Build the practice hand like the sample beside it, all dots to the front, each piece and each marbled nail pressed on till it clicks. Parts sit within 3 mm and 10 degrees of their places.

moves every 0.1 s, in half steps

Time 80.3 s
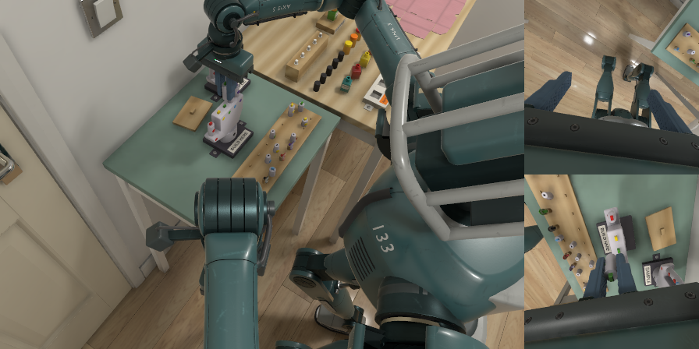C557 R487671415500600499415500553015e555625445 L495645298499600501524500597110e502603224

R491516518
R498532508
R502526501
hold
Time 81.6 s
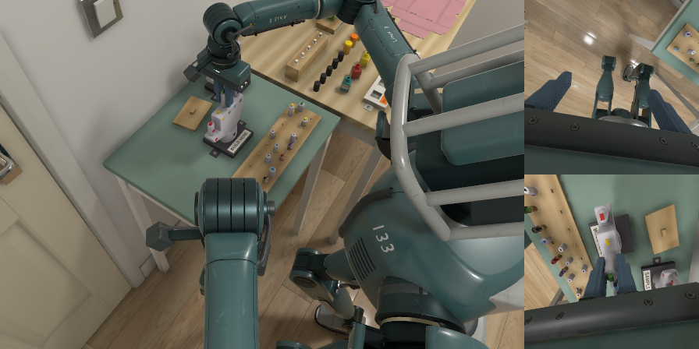C557 R486682417500600500415500553015e555629446 L495645298499600500524500597110e502603224

R500512500
R500514500
R500518500
R500518500
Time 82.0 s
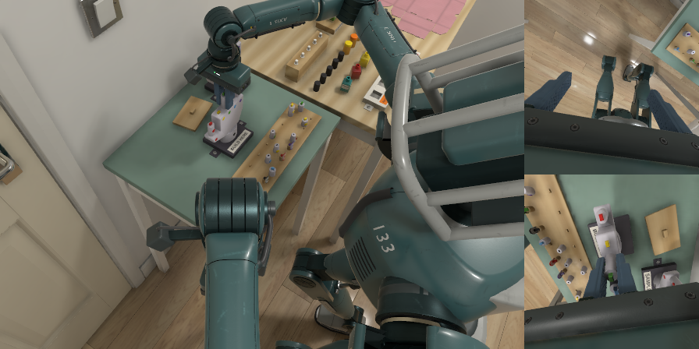C557 R486683417500600500415500553015e555629446 L495645298499600501524500597110e502603225

R500526500
R500532500
R500532500
R500530500
R500522500
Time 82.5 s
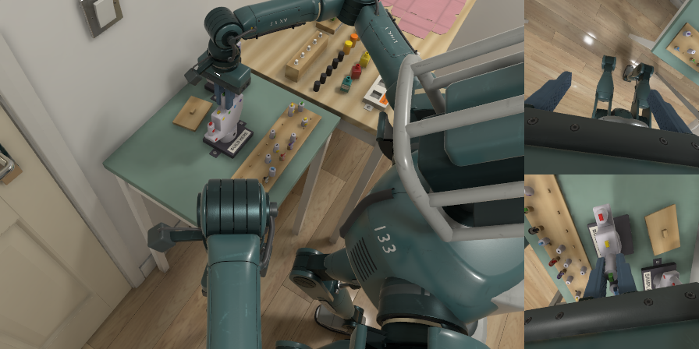C557 R486683417499600500415499553015e555630446 L495645298499600501524500597110e502603224

R500510500e503492499
R500500500e501490498
R500492500e498496499
Re498498499
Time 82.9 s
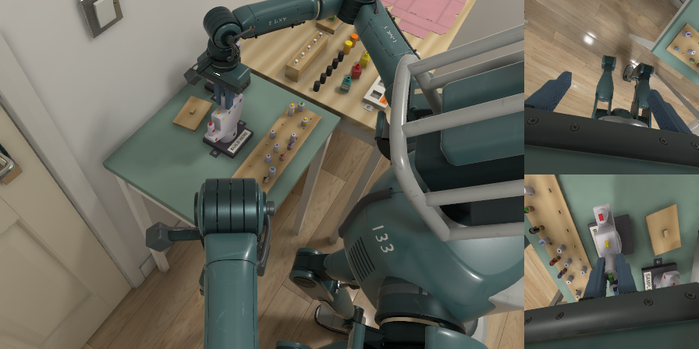C557 R486683417500600499415500553015e555629446 L495645298499600500524500597110e502603224

hold
hold
hold
R500490500502500501510
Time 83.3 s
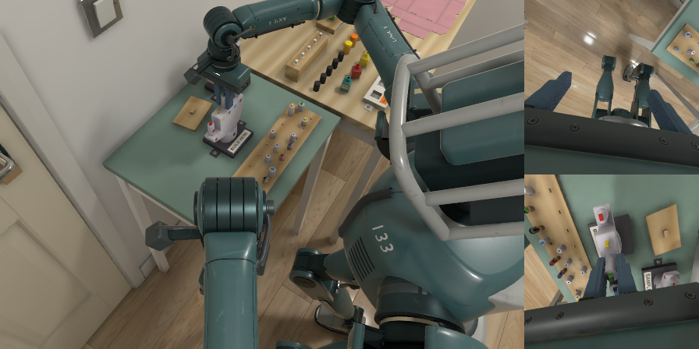C557 R486683417500600499415500553015e555629446 L495645298499600500524500597110e502603224

R500490500502500501508
R501498498
hold
R500496500
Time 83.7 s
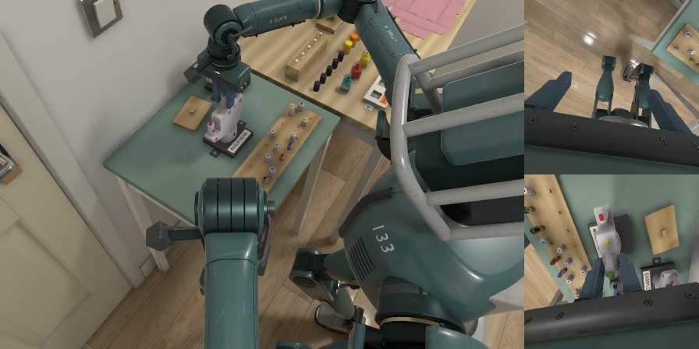C557 R486682417500600500415500553023e555628446 L495645298499600500524500597110e502603225

R500480500
R502458501
R503436502
R514434508
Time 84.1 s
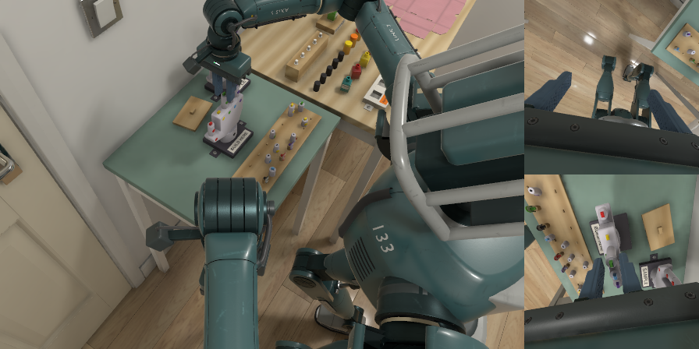C557 R487674418500600500415500553023e556626446 L495645298499600500524500597110e502603225

R532446517
R554472530
R575502542499498497500
R584528550
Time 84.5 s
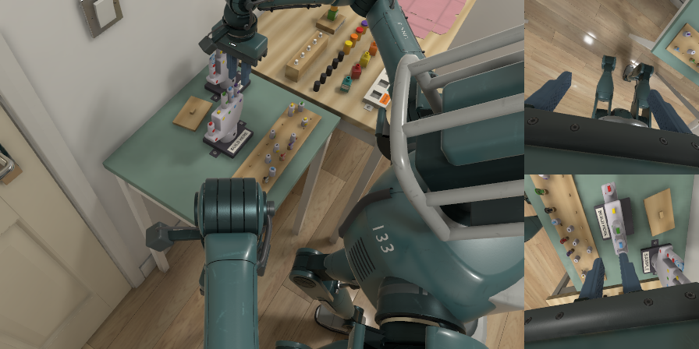C557 R497668423500600500415500552023e566626449 L495645298499600501524500597110e502603224

R586544551500498500500
R583552548
R581556544501498498500
R577560543
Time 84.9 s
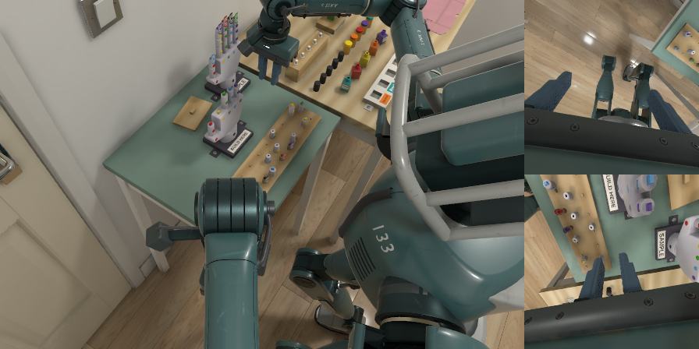C557 R514678433499600500414500551023e585636453 L495645298499600501524500597110e502603224

R573566541
R566574537
R554580530500498500500
R539576521
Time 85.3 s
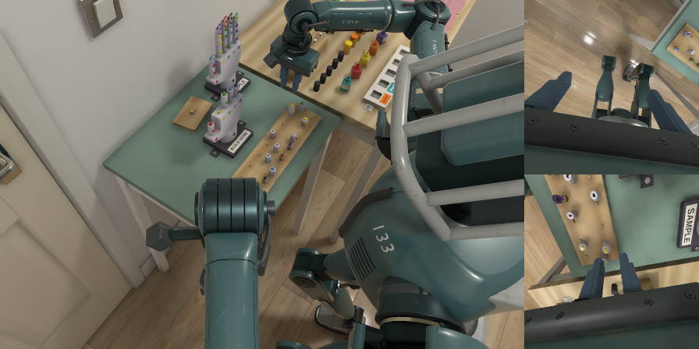C557 R528693441500600500414500551023e601644451 L495645298499600501524500597110e502603224

R521562512
R507540504
R500518500
hold
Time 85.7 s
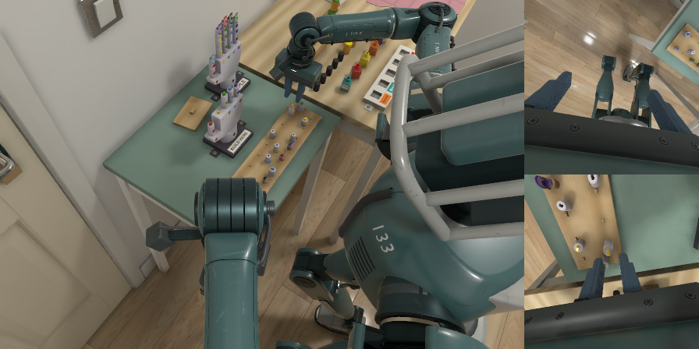C557 R530702442500600500414500551023e605646450 L495645298499600501524500597110e502603224

hold
hold
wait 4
R500522493
R501546487500502500500
